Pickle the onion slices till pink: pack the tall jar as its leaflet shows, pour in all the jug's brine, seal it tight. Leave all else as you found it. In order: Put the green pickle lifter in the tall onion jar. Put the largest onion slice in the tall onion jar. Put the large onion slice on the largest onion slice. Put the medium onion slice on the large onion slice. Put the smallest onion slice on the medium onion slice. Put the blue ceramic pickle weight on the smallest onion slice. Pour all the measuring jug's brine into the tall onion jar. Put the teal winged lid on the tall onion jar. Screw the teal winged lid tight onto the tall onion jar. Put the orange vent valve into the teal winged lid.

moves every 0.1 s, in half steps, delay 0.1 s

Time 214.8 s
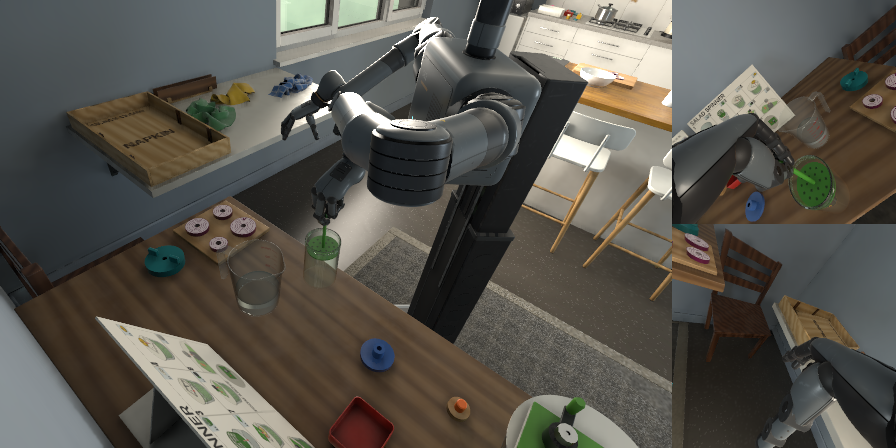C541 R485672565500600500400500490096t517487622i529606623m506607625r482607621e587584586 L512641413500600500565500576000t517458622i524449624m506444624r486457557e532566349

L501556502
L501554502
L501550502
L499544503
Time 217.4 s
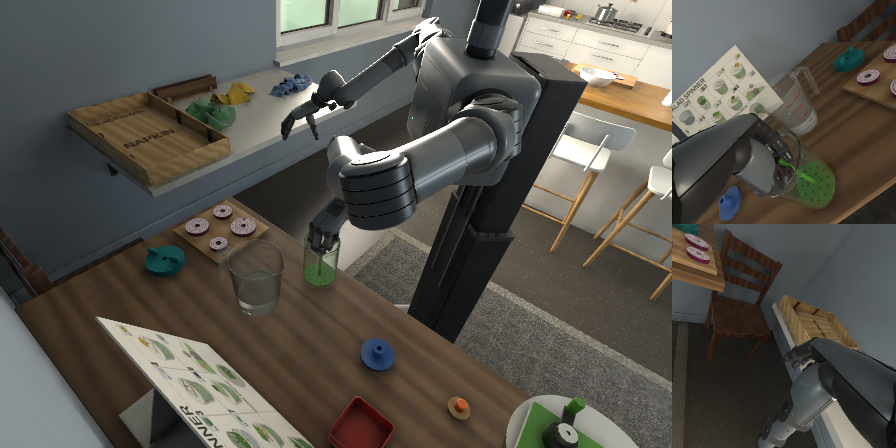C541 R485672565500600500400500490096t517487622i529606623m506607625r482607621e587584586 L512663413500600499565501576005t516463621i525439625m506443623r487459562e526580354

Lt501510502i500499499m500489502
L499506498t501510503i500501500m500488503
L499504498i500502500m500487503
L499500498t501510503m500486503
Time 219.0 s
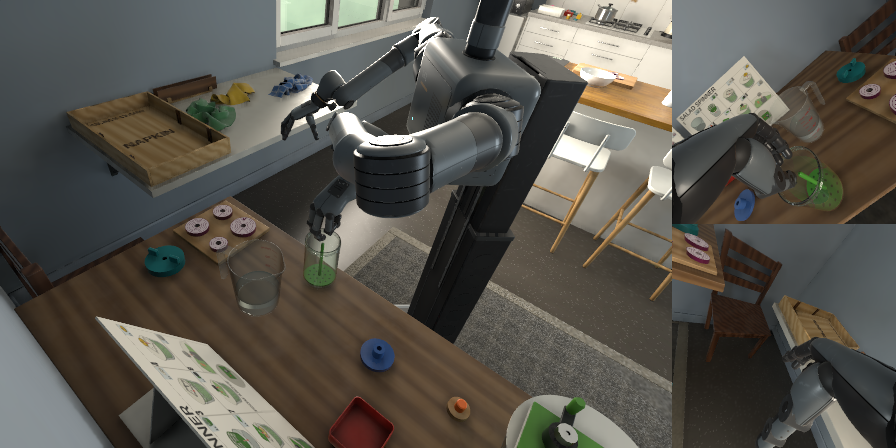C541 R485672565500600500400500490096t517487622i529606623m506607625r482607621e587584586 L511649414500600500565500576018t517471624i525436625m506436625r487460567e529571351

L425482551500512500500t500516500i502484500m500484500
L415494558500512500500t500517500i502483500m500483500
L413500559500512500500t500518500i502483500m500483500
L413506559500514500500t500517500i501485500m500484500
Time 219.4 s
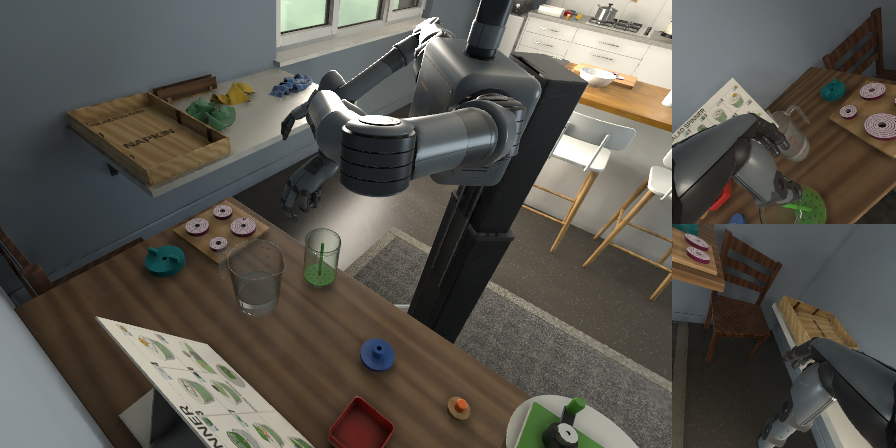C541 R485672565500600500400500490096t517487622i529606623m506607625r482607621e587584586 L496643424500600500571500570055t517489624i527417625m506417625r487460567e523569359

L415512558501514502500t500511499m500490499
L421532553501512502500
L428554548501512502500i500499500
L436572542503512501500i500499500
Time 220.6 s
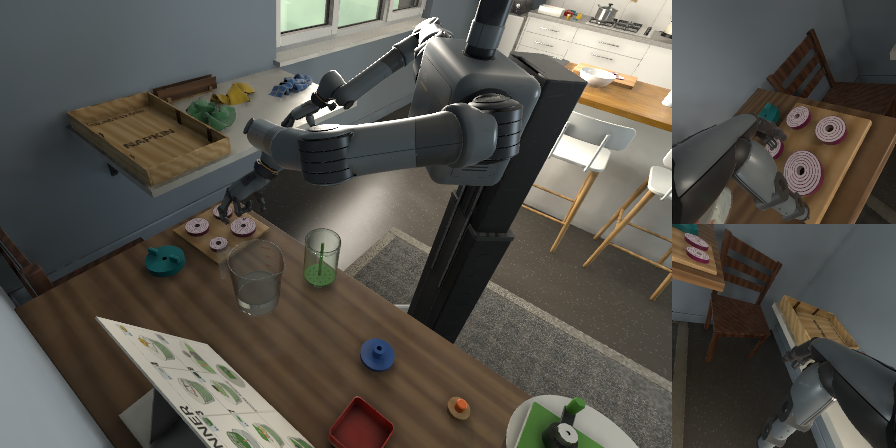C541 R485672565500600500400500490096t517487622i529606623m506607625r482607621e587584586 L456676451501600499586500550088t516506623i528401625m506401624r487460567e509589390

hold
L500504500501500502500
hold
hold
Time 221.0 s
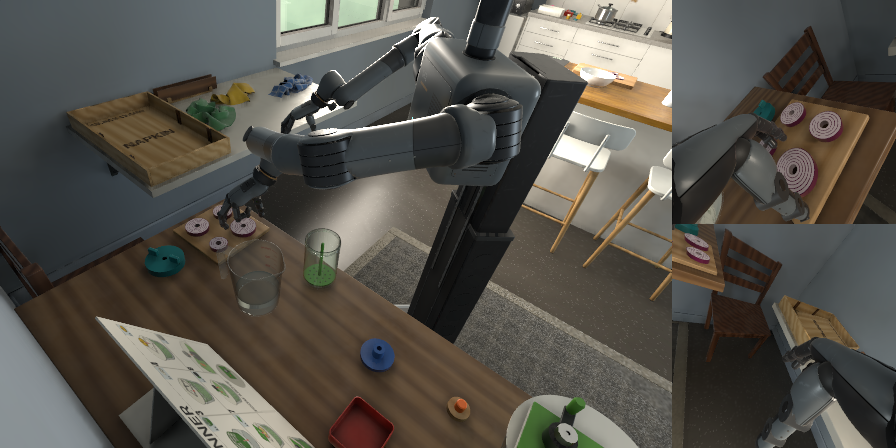C541 R485672565500600500400500490096t517487622i529606623m506607625r482607621e587584586 L456680451500600500587500550088t516506623i528401625m506401624r487460567e509592391

L499506498
L499512498
L499514498
L500512500
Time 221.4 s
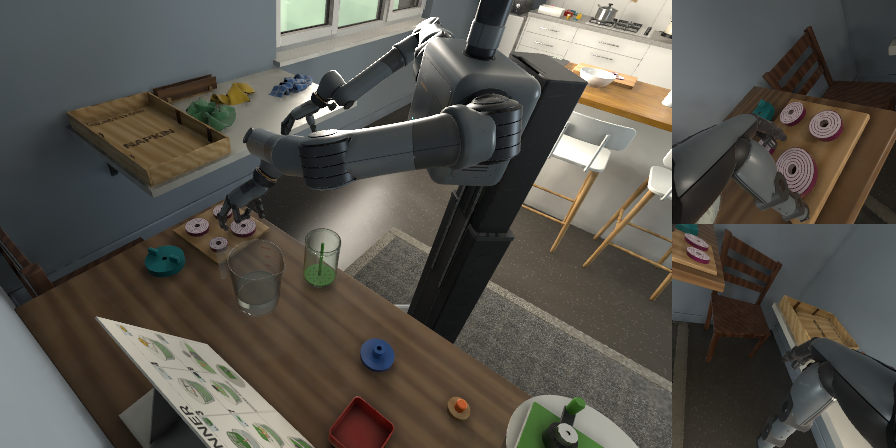C541 R485672565500600500400500490096t517487622i529606623m506607625r482607621e587584586 L456681451500600500587500550088t516506623i528401625m506401624r487460567e509592391

L498512501
L498512501
L500512500
L500512500
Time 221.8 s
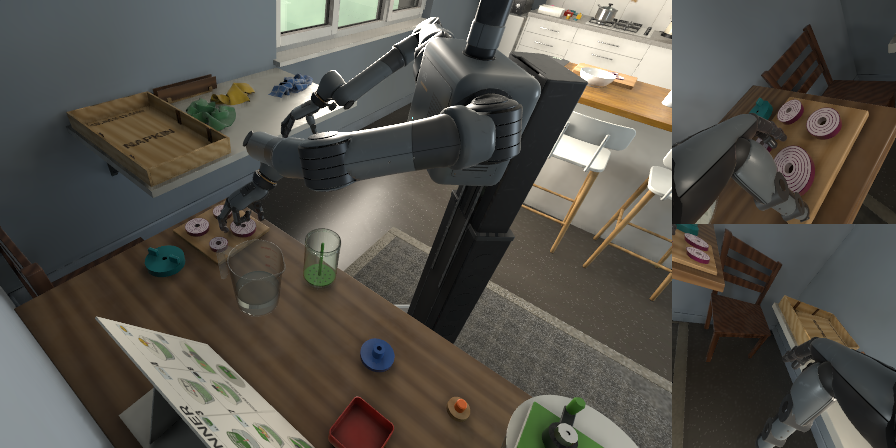C541 R485672565500600500400500490096t517487622i529606623m506607625r482607621e587584586 L455683451500600500587500550088t516506623i528401625m506401624r487460567e509593392

L500514500
L500514500
L500512500
L500512500
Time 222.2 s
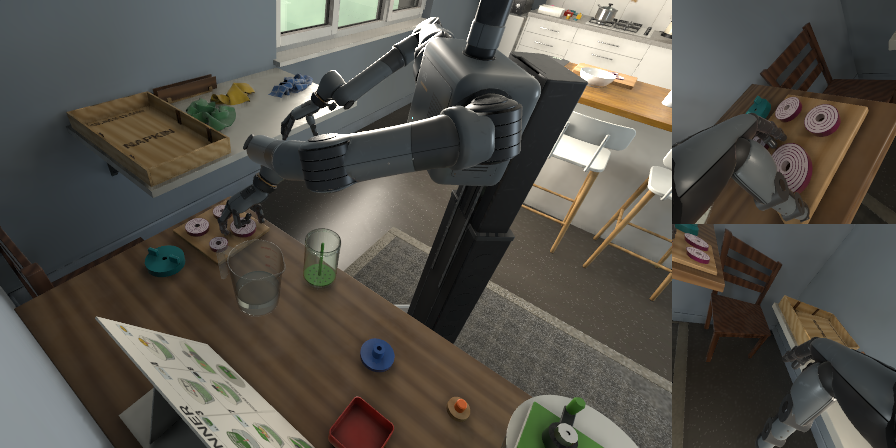C541 R485672565500600500400500490096t517487622i529606623m506607625r482607621e587584586 L455685451500600500587500550088t516506623i528401625m506401624r487460567e509595393

L500514500
R499504498 L500502500
Lm500500501
hold
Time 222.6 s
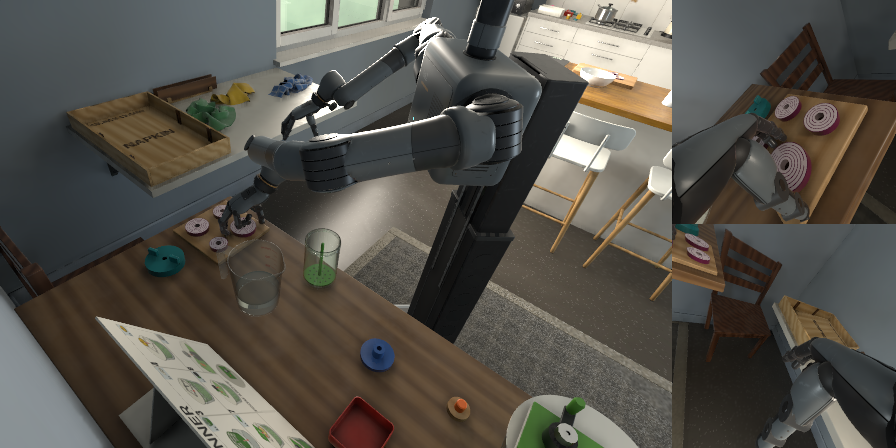C541 R485672565500600500400500490096t517487622i529606623m506607625r482607621e587584586 L456686451500600499587501550088t516506623i528401625m506401624r487460567e510595393

hold
hold
hold
Lt500496500i500503500m500503500
Lt500494500i500504500m500505500
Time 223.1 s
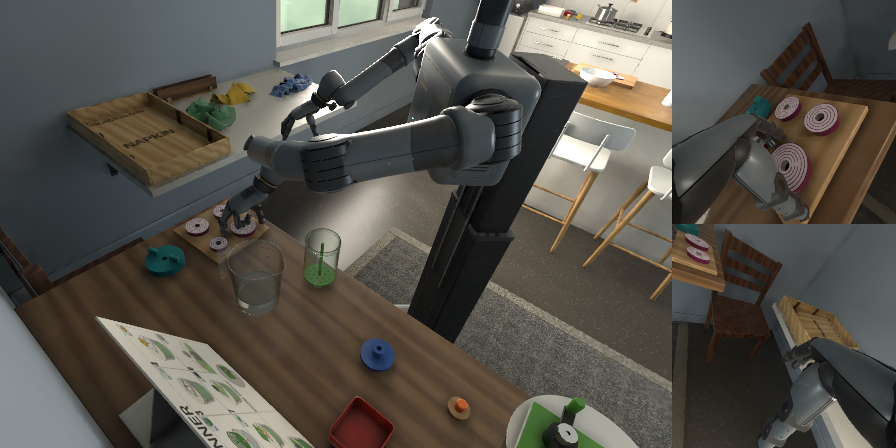C541 R485672565500600500400500490096t517487622i529606623m506607625r482607621e587584586 L455686451500600500587500550088t516506623i528401625m506401625r487460567e510595393

Li500504500m500505500
Lt500495500i500504500m500505500
Lt500494500i500504500m500505500
Lt500494500i500504500m500505500
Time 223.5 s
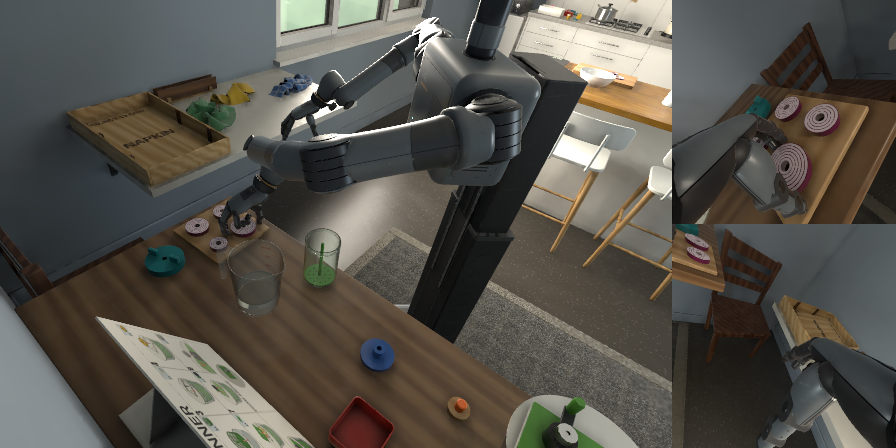C541 R485672565500600500400500490096t517487622i529606623m506607625r482607621e587584586 L455686451500600500587500550077t517499623i528406625m506405624r487460567e510595393

Lt500495500i500504500m500505500
Lt500495500i500504500m500505500
Lt500499500i500504500m500505500
Lt500496500i500501500m500502500
Lt501490500i500502500m500503500r500500497
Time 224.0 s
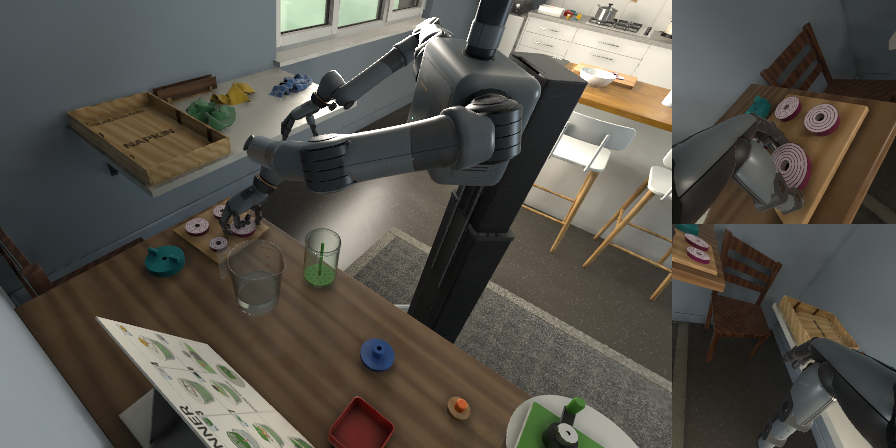C541 R485672565500600500400500490096t517487622i529606623m506607625r482607621e587584586 L455686451500600500587500550067t517494623i527412625m506411624r487460567e510595393

Lt501485500i500504500m500505500
L500496500i500505500r500500497
L504472498t500486499i500507500m500508499r500500497
L510444493500496500500r500500497
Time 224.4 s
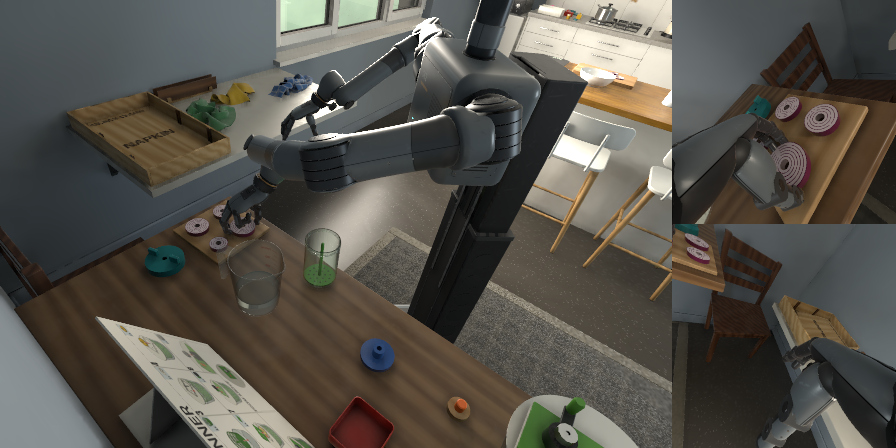C541 R485672565500600500400500490096t517487622i529606623m506607625r482607621e587584586 L456685451500600500587500550063t517491624i527411625m506410625r487460563e509595393

L525426482500490500500r500500497
L540422472500486500500
L550422465500484500500t501488499r500499497
L553426463499480498500
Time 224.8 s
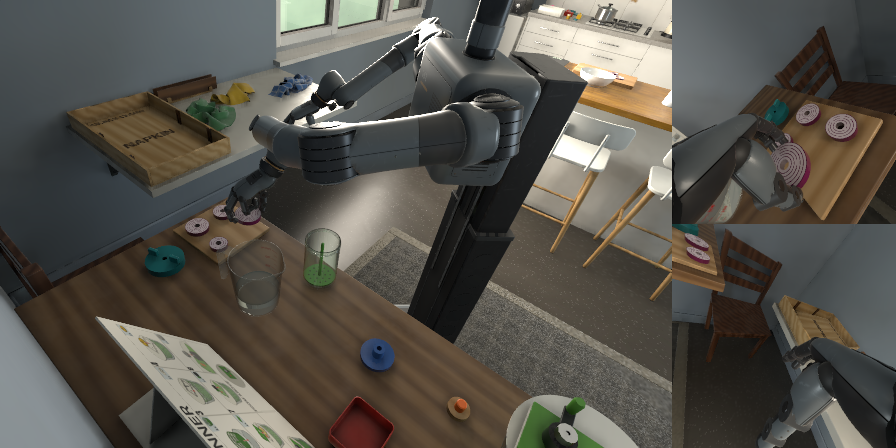C541 R485672565500600500400500490096t517487622i529606623m506607625r482607621e587584586 L462669446499600500583500557062t516490623i527412625m506411624r487460560e509586386

L554428461499480498500
L557430462499480498500r500499498
L563438456499478498500
L570452451499478498500
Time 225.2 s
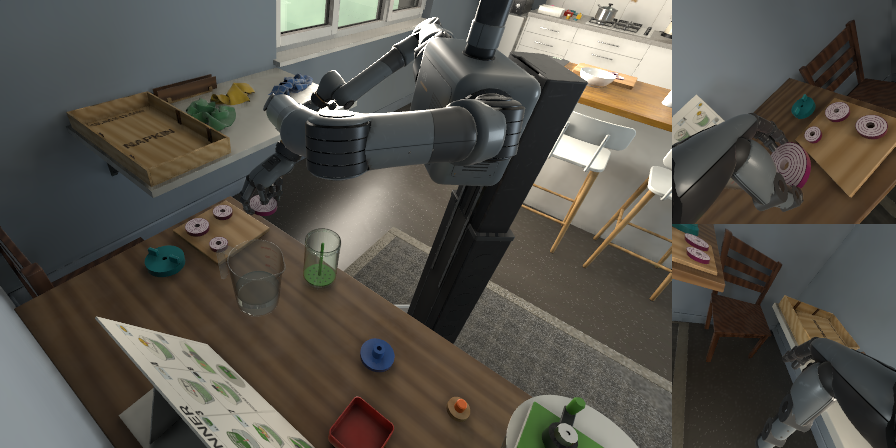C541 R485672565500600500400500490096t517487622i529606623m506607625r482607621e587584586 L474653438499600501573500568062t516491623i527412625m506411624r487458557e512576376

L577472448499480498500
L581490446499480498500
L583500443499478498500
L582504443499480498500e530482461
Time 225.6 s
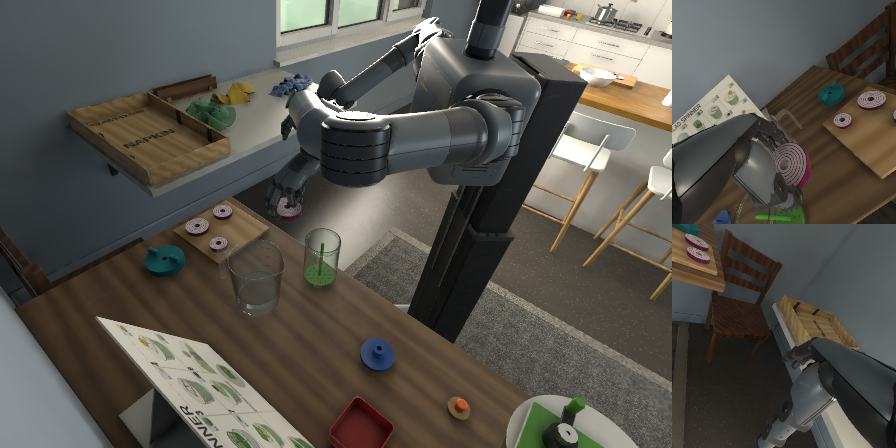C541 R485672565500600500400500490096t517487622i529606623m506607625r482607621e587584586 L491647427500600501562500578062t516491623i527412625m506411624r487458556e517572366

L579506447499480498500e528472467
L572508452499482498500e526476472
L559520461499486498500e519480480
L542532471499490498500e510488493
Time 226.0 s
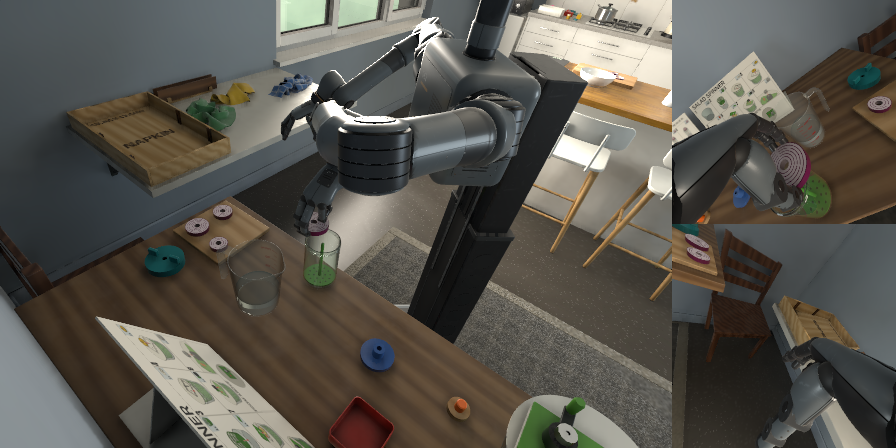C541 R485672565500600500400500490096t517487622i529606623m506607625r482607621e587584586 L507648416500600501551499586062t516491623i527412625m506411624r487458556e523569358

L523536483499494498500e503498501
L510532493e499502503
L504520498500498500500
hold
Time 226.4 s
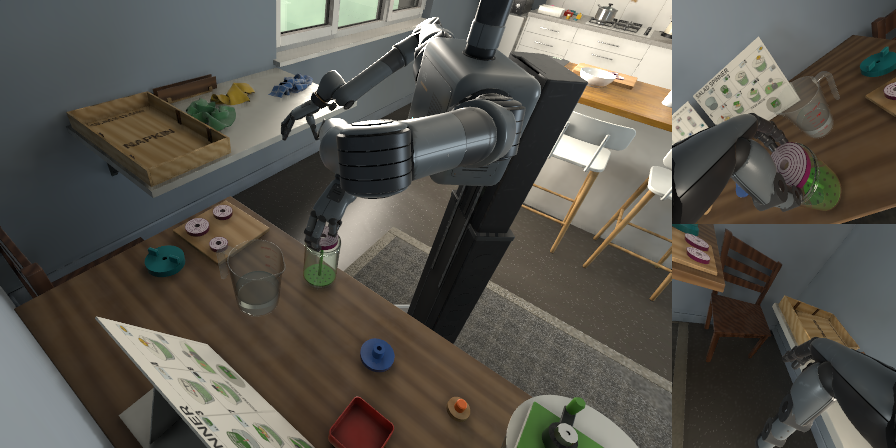C541 R485672565500600500400500490096t517487622i529606623m506607625r482607621e587584586 L512654413500600501548499588062t516491623i527412625m506411624r487458556e524569357

hold
hold
hold
Lt501491500i500504500m500505500r500499500
Lt500497500i500501500m500502500r500499500
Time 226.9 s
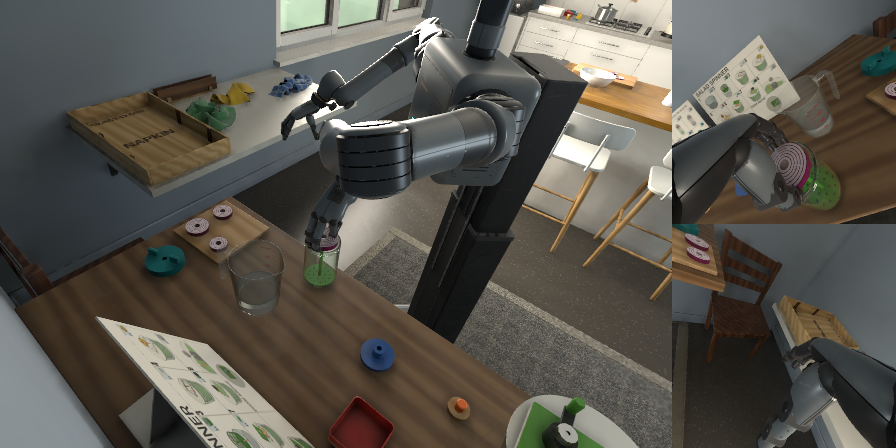C541 R485672565500600500400500490096t517487622i529606623m506607625r482607621e587584586 L512654413500600501547499588062t516491623i527412625m506411624r487458556e523570358

Lt500501500i500499500m500499500r500501500
Lt500501500i500499500m500499500r500501500
Lt500501500i500498500m500498500
Lt500502500i500497500m500498500
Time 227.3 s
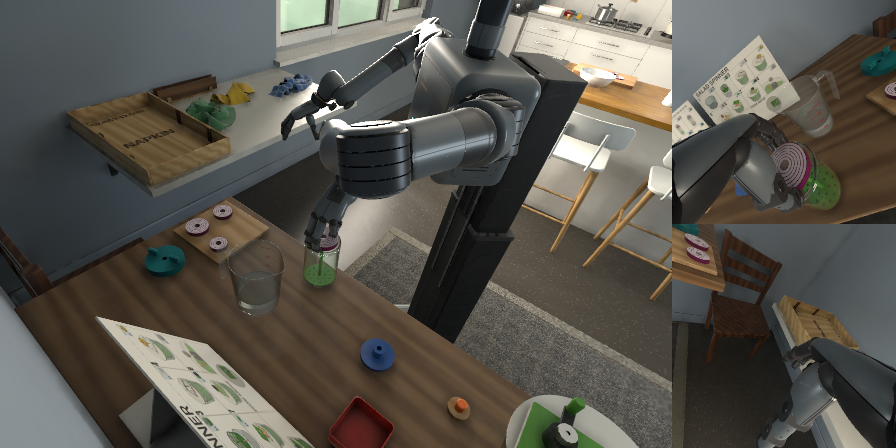C541 R485672565500600500400500490096t517487622i529606623m506607625r482607621e587584586 L512654413500600501547499588067t516493623i527410625m506410624r487458556e523570358

Lt500508500i501494500m500494500r500500502
Lt501509500m500494500r500501505
Lt501506500i500498500m500497500r500501505
Lm500501500r500501506
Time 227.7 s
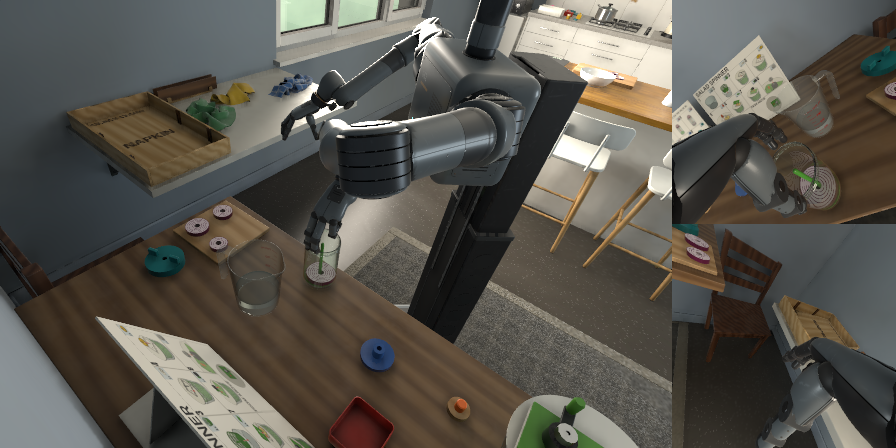C541 R485672565500600500400500490096t517487622i529606623m506607625r482607621e587584586 L512654413500600501547499588080t517501624i528404625m506404624r487459560e523570357

L497496499r500501505
L492470502500504500500r500500504
L479444508500510500500
L452444521500516500500
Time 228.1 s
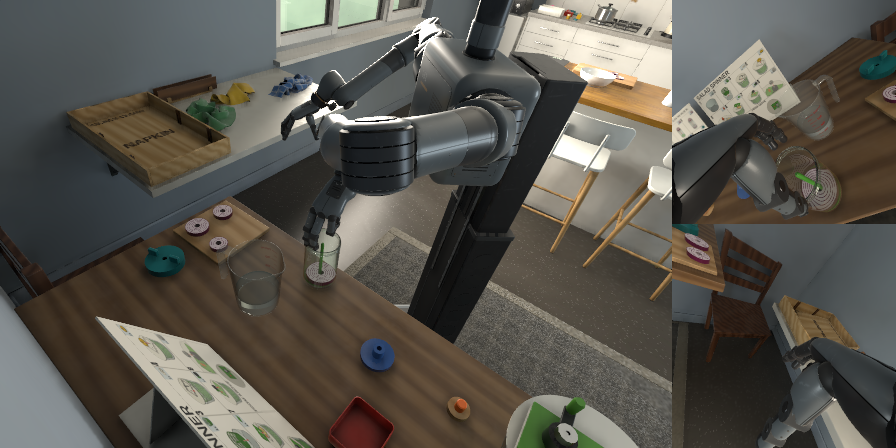C541 R485672565500600500400500490096t517487622i529606623m506607625r482607621e587584586 L510650414500600501549499587080t517502623i528405625m506405624r487460566e524568357

L424460532500522500500r500500501
L404480537500524500500
L399494539500524500500
L397502540500524500500
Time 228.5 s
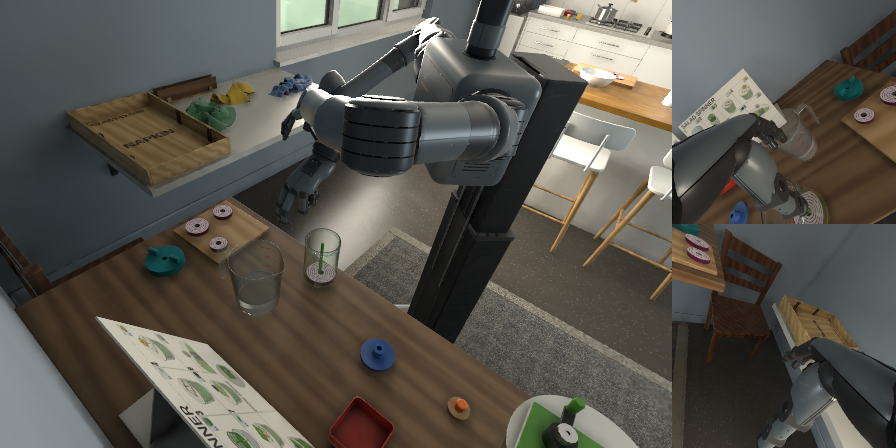C541 R485672565500600500400500490096t517487622i529606623m506607625r482607621e587584586 L494642420501600500562499578080t517502623i528405625m506405624r487460567e524562359

L399502539501524502500
L399502539501524502500
L399504539501524502500
L401516538501524502500
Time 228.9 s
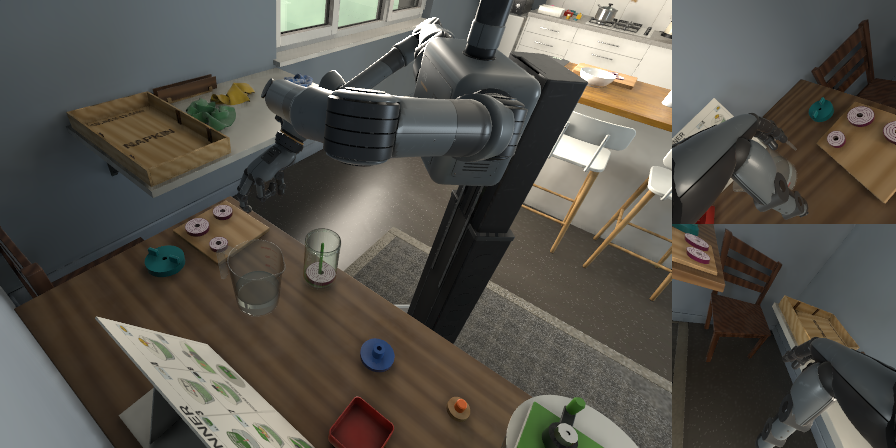C541 R485672565500600500400500490096t517487622i529606623m506607625r482607621e587584586 L472642429501600500575499566080t517502623i528405625m506405624r487460567e518563366

L403530537501524502500
L410550534501524502500
L418564532501524502500
L422572531502524504500
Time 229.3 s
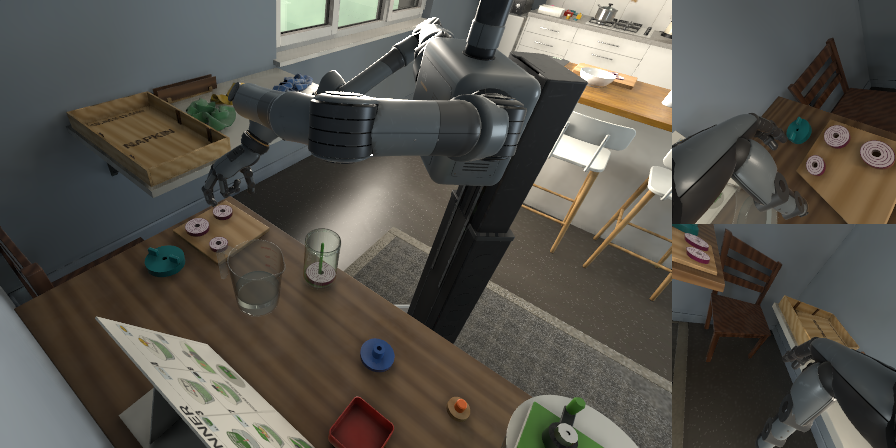C541 R485672565500600500400500490096t517487622i529606623m506607625r482607621e587584586 L452649436501600500586499551080t517502623i528405625m506405624r487460567e513568375

L423576530502524504500
L425576529501522502500
L427574528501522502500
L436572524501520502500
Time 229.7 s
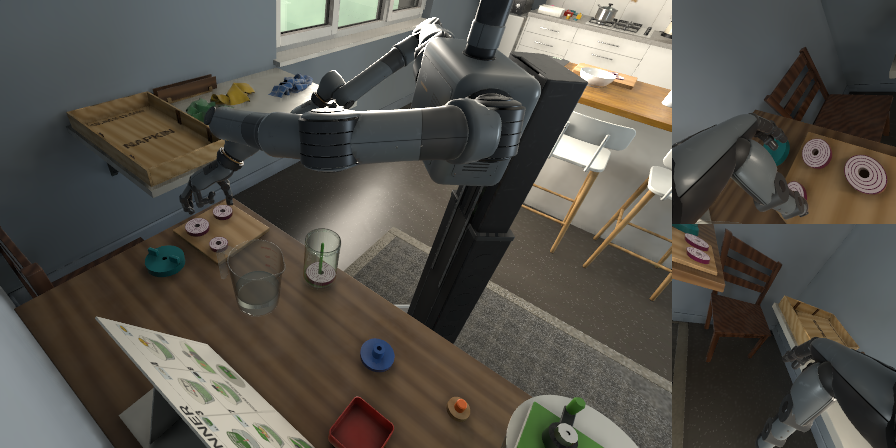C541 R485672565500600500400500490096t517487622i529606623m506607625r482607621e587584586 L435664443501600500593499536080t517502623i528405625m506405624r487460567e509580386

L450570520502516504500
L468564513502510504500
L483552506
L493532503
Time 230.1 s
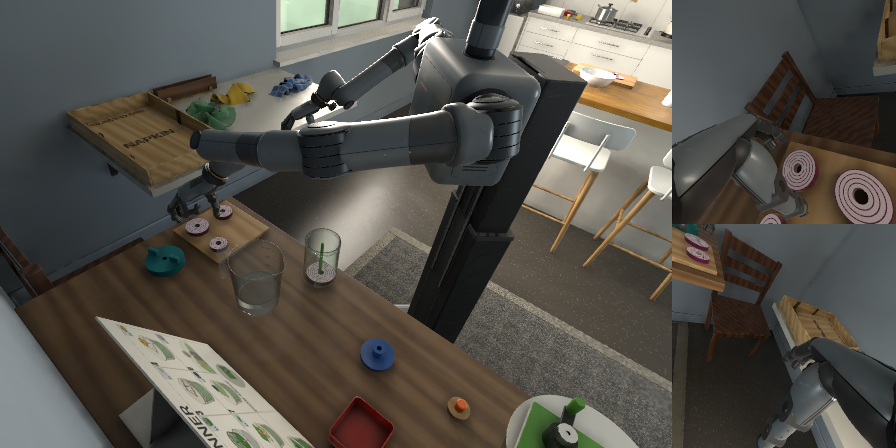C541 R485672565500600500400500490096t517487622i529606623m506607625r482607621e587584586 L426677447501600500597499526080t517502623i528405625m506405624r487460567e508591397

L498514501
hold
hold
L497516499
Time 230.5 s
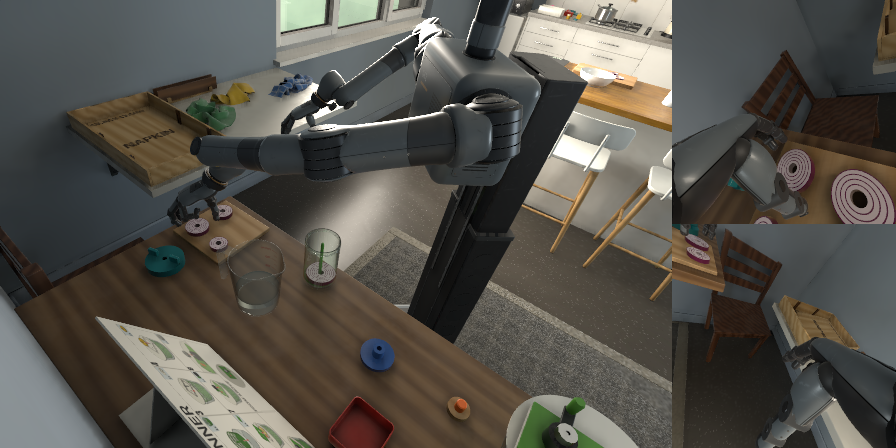C541 R485672565500600500400500490096t517487622i529606623m506607625r482607621e587584586 L425680447500600500597500526080t517502623i528405625m506405624r487460567e509594400

L495528498
L496530500
L496524502
L498516501
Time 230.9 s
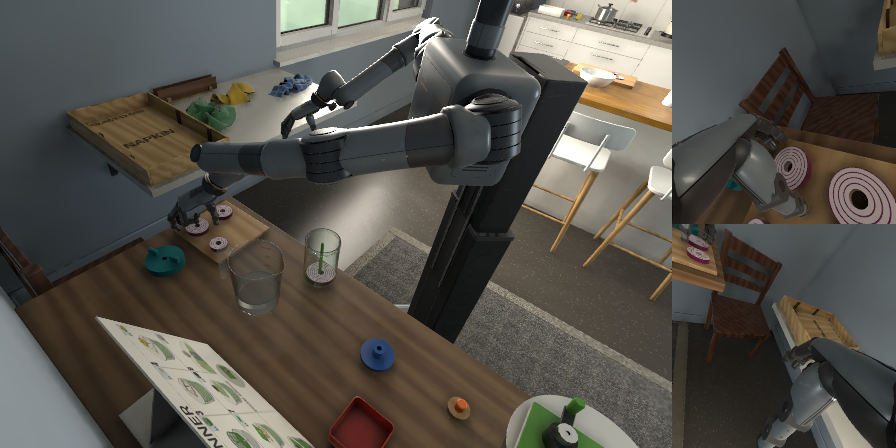C541 R485672565500600500400500490096t517487622i529606623m506607625r482607621e587584586 L424684447500600500597500526080t517502623i528405625m506405624r487460567e509597402

L500508500
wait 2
Lt500497500i500503500m500503500
Lt500495500i500505500m500505500
Lt500495500i500505500m500505500
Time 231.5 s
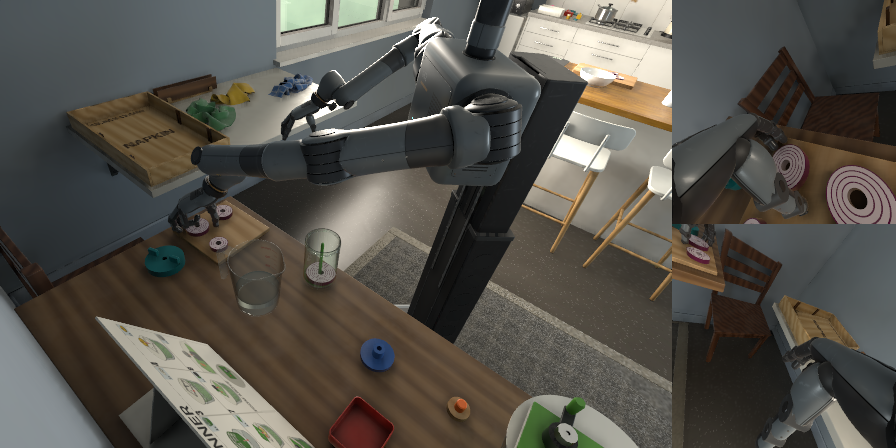C541 R485672565500600500400500490096t517487622i529606623m506607625r482607621e587584586 L424686447500600500597500526077t517500624i528407625m506407624r487460567e509598403

Lt500495500i500505500m500505500
Lt500495500i499505500m500505500
Lt500495500i499505500m500505500
Lt500495500i500505500m500505500
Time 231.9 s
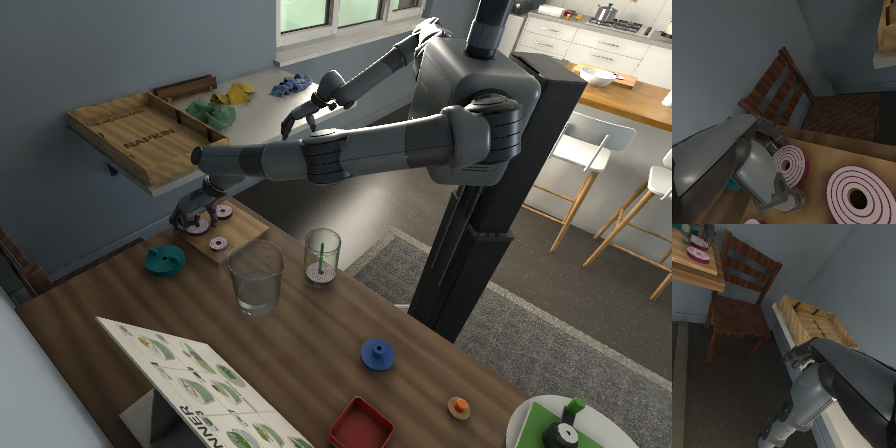C541 R485672565500600500400500490096t517487622i529606623m506607625r482607621e587584586 L424686447500600500597500526064t517494624i527413625m506413624r487460567e509598403

Lt500495500i500505500m500505500
Lt499500500i500501500m500500501
Lt500495500i500502500m500501500r500500499
Lt500489500i500504500m500504499r500500497
Lt501486500i500506500m500506499
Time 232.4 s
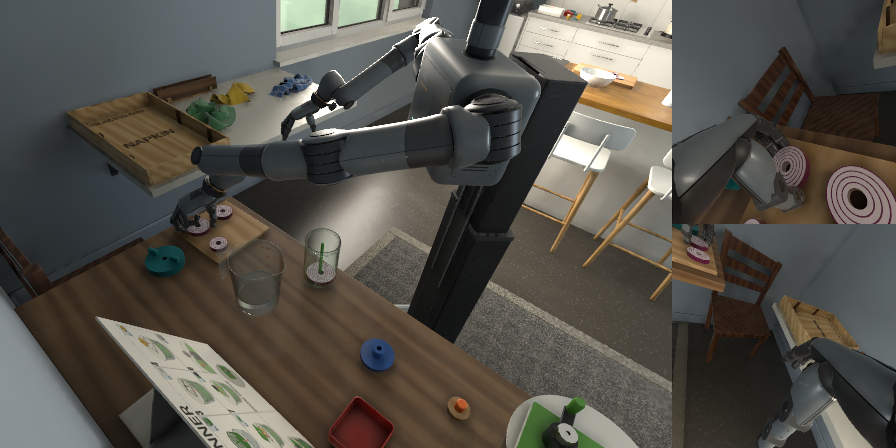C541 R485672565500600500400500490096t517487622i529606623m506607625r482607621e587584586 L424686447500600500597500526060t517492624i527416625m506416625r487460567e509598403

L500498500t501487499m500506499r500500497
L504472498t501487499i499508500m500508499r500500497
L509440496500496500500r500500497
L525418488500490500500r500500497
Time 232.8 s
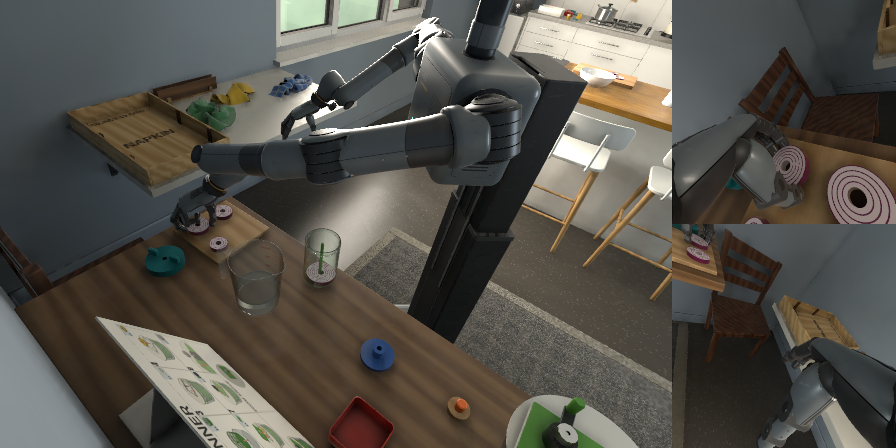C541 R485672565500600500400500490096t517487622i529606623m506607625r482607621e587584586 L425683446500600500597500526056t517489624i527417625m506416625r487460563e509596401

L544412481501484497500t501487499r500500497
L556410478501480497500
L560412478499478498500r500499498
L562414477499478498500
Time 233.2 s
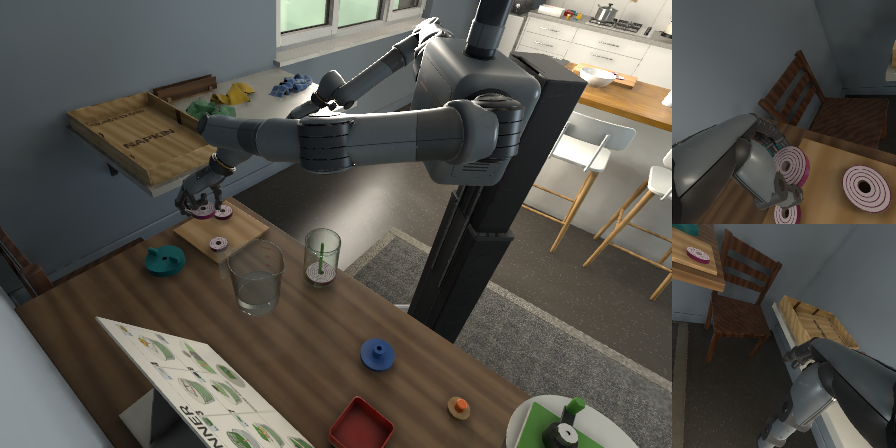C541 R485672565500600500400500490096t517487622i529606623m506607625r482607621e587584586 L433665443500600501593500536055t517489624i527418625m506417625r487459559e508582388

L564414476499476498500
L567420473499476498500r500499499
L575430471499476498500
L586456466499476498500
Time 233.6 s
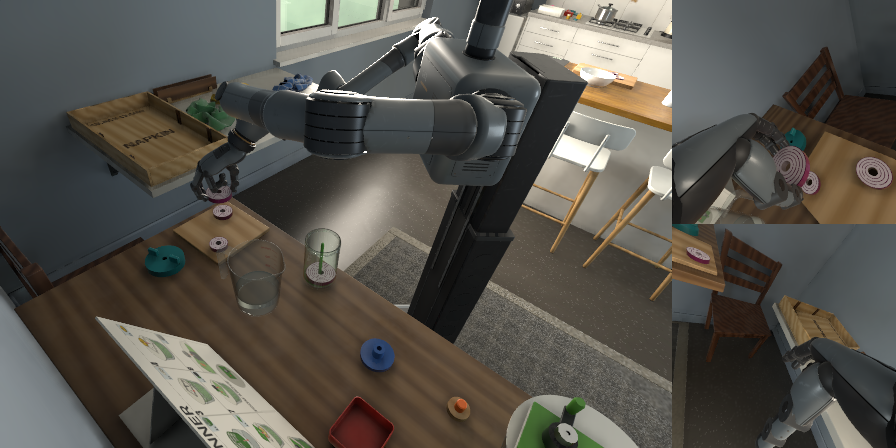C541 R485672565500600500400500490096t517487622i529606623m506607625r482607621e587584586 L447646438499600501586500552055t517489624i527418625m506417625r487458558e511568378

L597480463498476496500
L601494461498476496500
L601500461499476498500
L603506460499476498500
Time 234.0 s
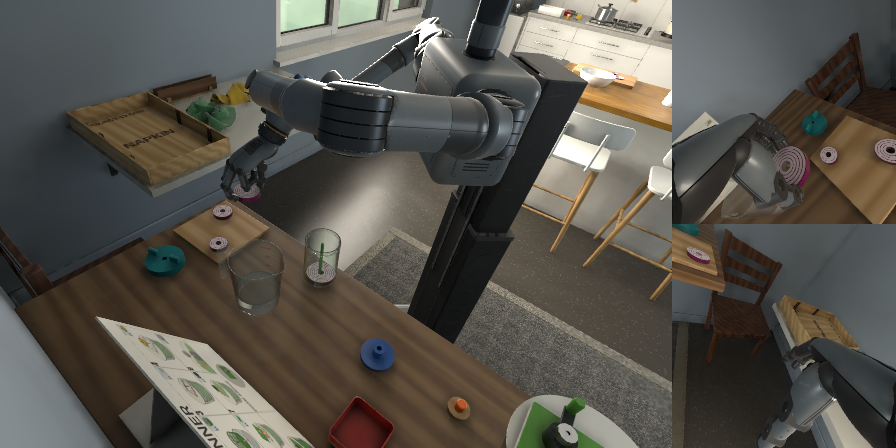C541 R485672565500600500400500490096t517487622i529606623m506607625r482607621e587584586 L467639430499600501575500566055t517489624i527418625m506417625r487458557e517562369

L603510460499476498500
L603516460499476498500
L601524461499478498500
L596530463498478496500
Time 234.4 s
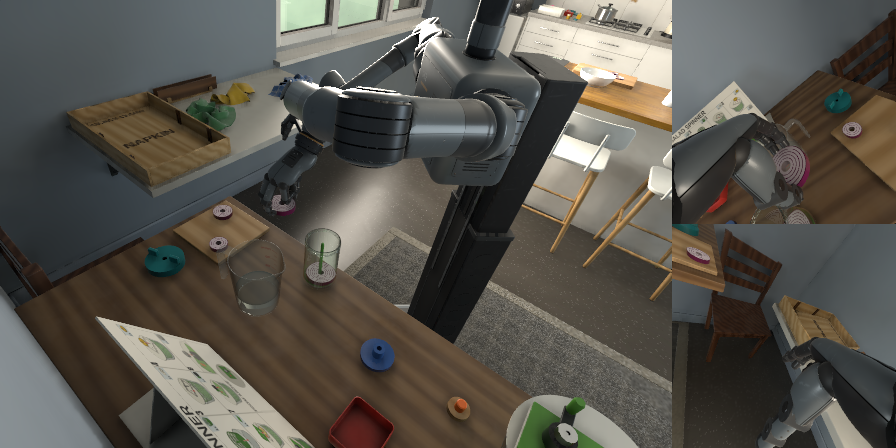C541 R485672565500600500400500490096t517487622i529606623m506607625r482607621e587584586 L489641422499600501563500578055t517489624i527418625m506417625r487458557e522561361

L590532466498478496500
L571538473499482498500
L552546480499488498500
L532546489499492498500
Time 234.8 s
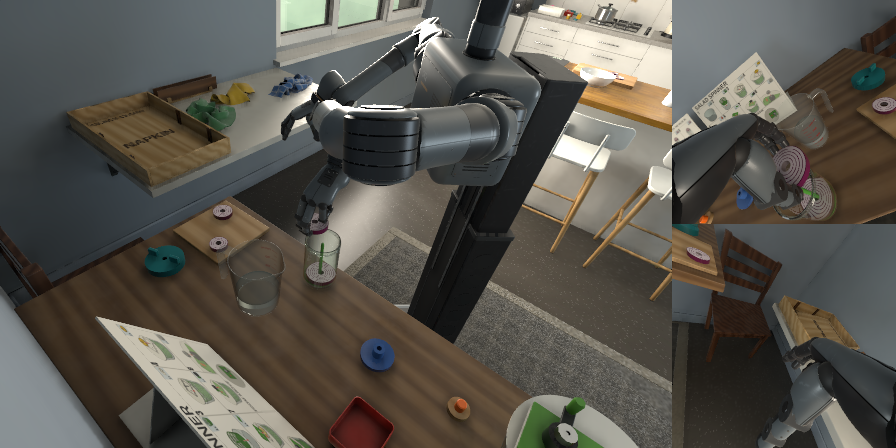C541 R485672565500600500400500490096t517487622i529606623m506607625r482607621e587584586 L507647415500600500550500586055t517489624i527418625m506417625r487458557e524565357

L515538495
L504524498
L500510500
hold
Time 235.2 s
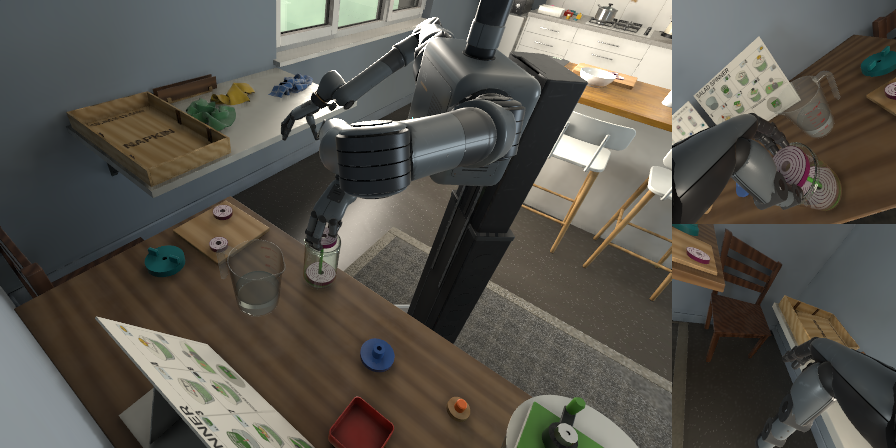C541 R485672565500600500400500490096t517487622i529606623m506607625r482607621e587584586 L512654413500600500547500588055t517489624i527418625m506417625r487458557e523570358

hold
hold
Lt501490499i500505499m500505499
Lt500497500i500502500m500502500
Lt500501500i500499500m500499500
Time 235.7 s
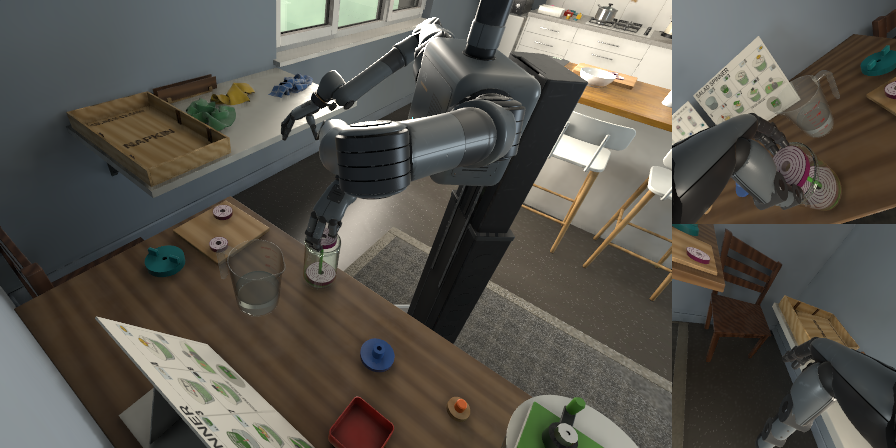C541 R485672565500600500400500490096t517487622i529606623m506607625r482607621e587584586 L512654413500600500547500588056t517490624i527418625m506417625r487458557e523570358

Lt500501500i500499500m500498500
Lt500501500i500498500m500498500
Lt500502500i500498500m500498500
Lt500505500i501494500m500495500r500501501
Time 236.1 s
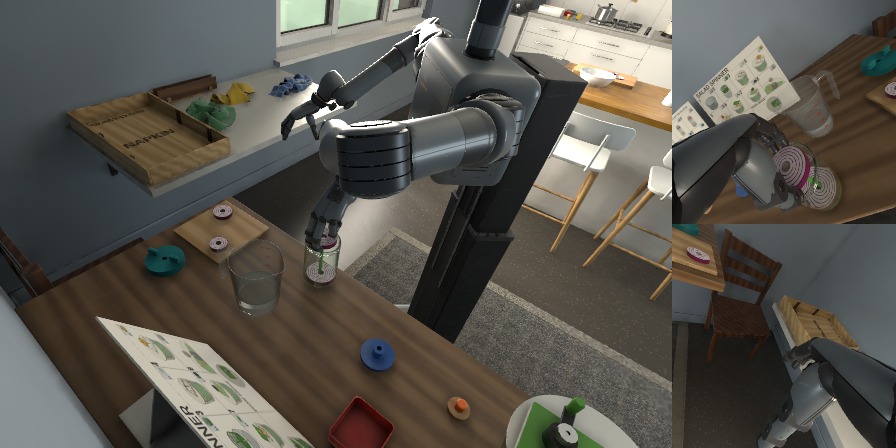C541 R485672565500600500400500490096t517487622i529606623m506607625r482607621e587584586 L512654413500600500547500588061t517492624i527415625m506415625r487458557e523570358

Lt500506500m500494500r500501505
Lt500504500m500496500r500501505
Lr500501506
L498500501i500499500r500501505
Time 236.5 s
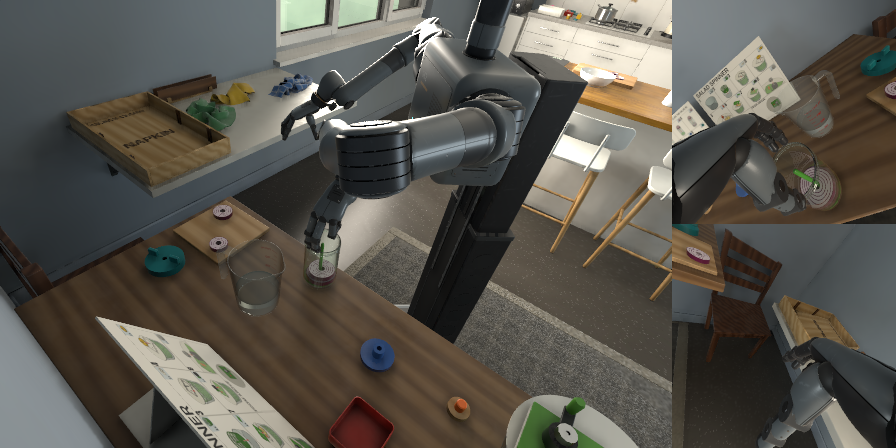C541 R485672565500600500400500490096t517487622i529606623m506607625r482607621e587584586 L512654413500600500547500588071t517497624i528410625m506409625r487459562e523570358

L485480511
L467460524500504500500r500500502
L444458540500508500500
L426466553500508500500
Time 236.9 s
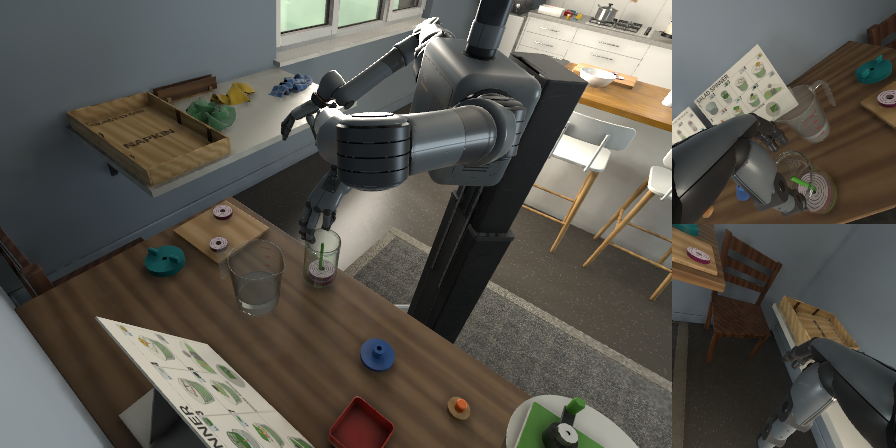C541 R485672565500600500400500490096t517487622i529606623m506607625r482607621e587584586 L507649417500600500549500587072t517498624i528409625m506409625r487460566e523567359

L417474559500508500500
L416478560501510502500
L416486560501510502500
L416492560501510502500
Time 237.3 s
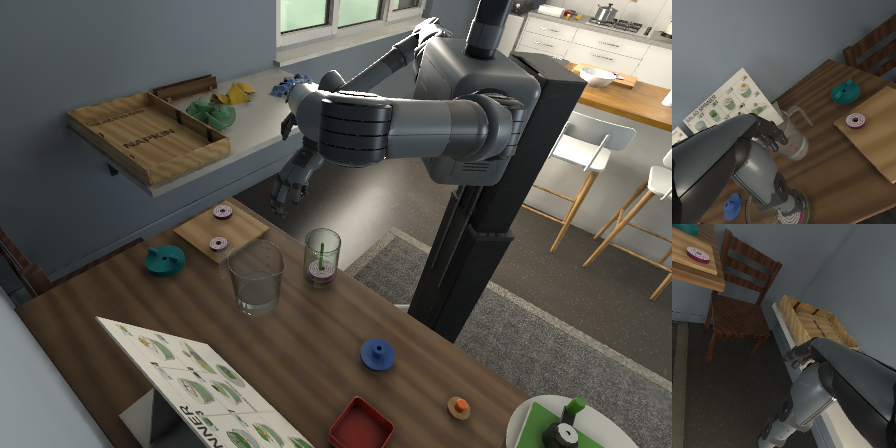C541 R485672565500600500400500490096t517487622i529606623m506607625r482607621e587584586 L489643429500600500555500584072t517498624i528409625m506409625r487460566e517565368

L416498560503510501500
L414502561503510501500
L412506562501510502500
L415514558501510502500
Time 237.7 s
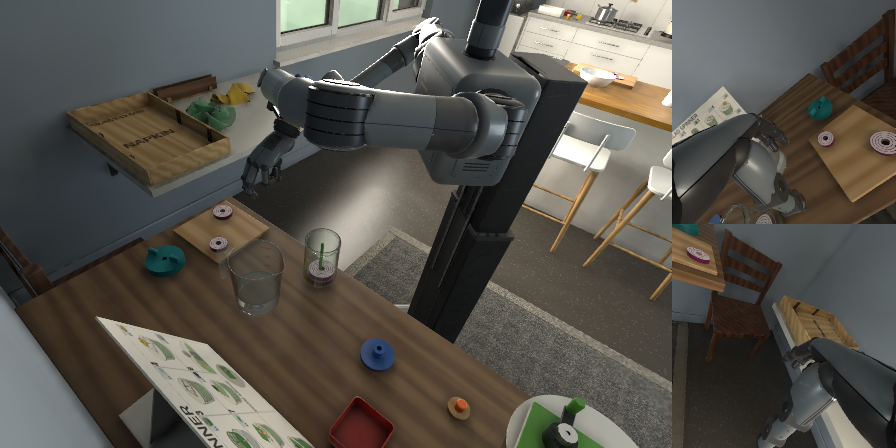C541 R485672565500600500400500490096t517487622i529606623m506607625r482607621e587584586 L471642442501600500561499580072t517498624i528409625m506409625r487460566e511567381

L422536555501510502500
L430558549501510502500
L438574543501510502500
L444582540501510502500
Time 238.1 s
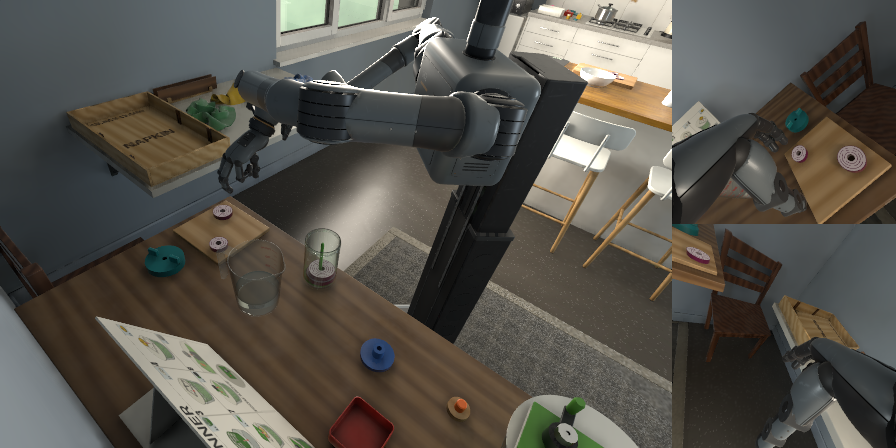C541 R485672565500600500400500490096t517487622i529606623m506607625r482607621e587584586 L454650454501600500566499575072t517498624i528409625m506409625r487460566e507573395

L443584538502510504500
L447584537502510504500
L455578530501508502500
L465572523501506502500
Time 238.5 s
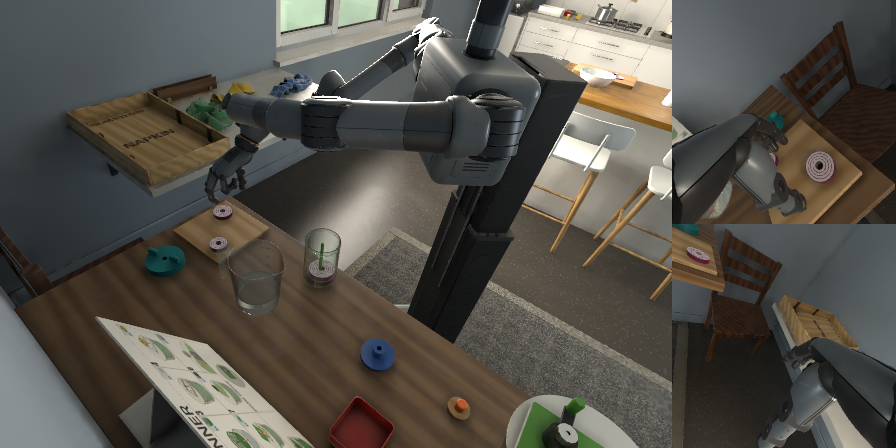C541 R485672565500600500400500490096t517487622i529606623m506607625r482607621e587584586 L443667462501600500571499570072t517498624i528409625m506409625r487460566e507585410

L476564516501504502500
L488556508
L495534503502502504500
hold
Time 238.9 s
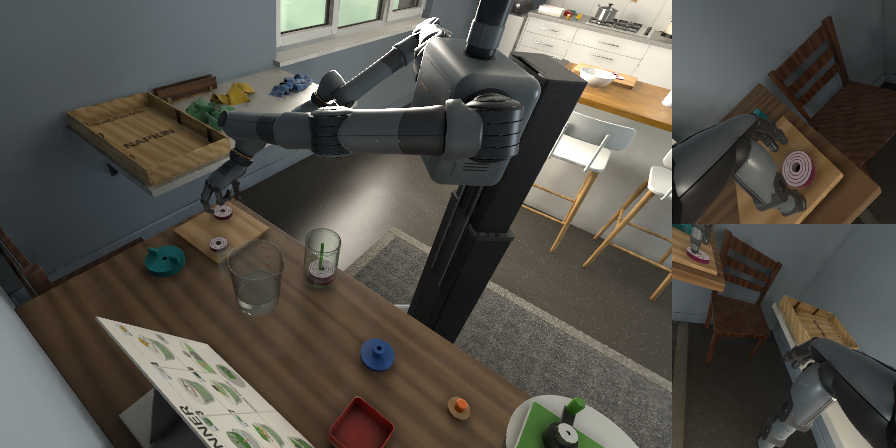C541 R485672565500600500400500490096t517487622i529606623m506607625r482607621e587584586 L438679465501600500573499568072t517498624i528409625m506409625r487460566e511595422

hold
hold
L493518499
L488530499
